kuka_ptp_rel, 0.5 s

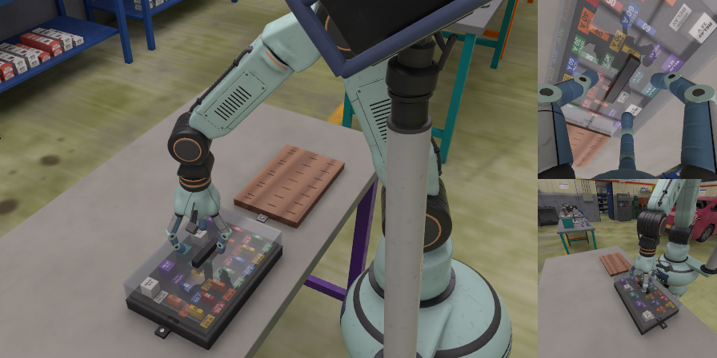R joints -22 11 121 -4 41 24, 362 148 119, 2 1 -100, 100 2 2, 72, tips 0 -48 146, 36 21 147, -36 20 147. Torso joints 289. Base. Camera -170 766 904, 40 -68 -62, -86 -51 0

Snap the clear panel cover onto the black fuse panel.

PTP_REL {A1 -0.50, A2 -12.13, A3 1.04, A4 0.62, A5 11.12, A6 -0.47}
GRIP(69.9)
SET_thumb({thumb_x 0.0, thumb_y 2.4, thumb_z -0.1})
SET_index({index_x 0.3, index_y 1.0, index_z 0.1})
